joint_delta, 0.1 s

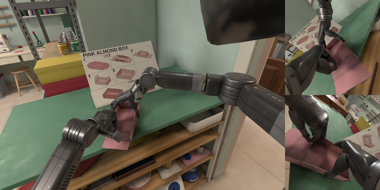R joints 93 31 -83 74 86 -51 -3, 650 -86 879, 6 6 -100, 70 71 9, 96, tips 11 -13 122, 18 114 121, 2 111 124, -14 113 119, -27 99 105. L joints 62 22 -48 97 45 -57 7, 597 -7 878, 32 -22 -92, -62 69 -38, 0, tips 15 -31 125, 19 -40 118, 6 -44 74, -10 -40 66, -21 -40 59. Torso joints 200. Camera 117 113 1319, 74 -42 -52, -53 -85 -7

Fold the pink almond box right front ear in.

R500496495509501494499499t505532503i502470508m502484502r502492502l500501500 L502496499492497502499505t501496500i494470509m500500499r500500501l500500501
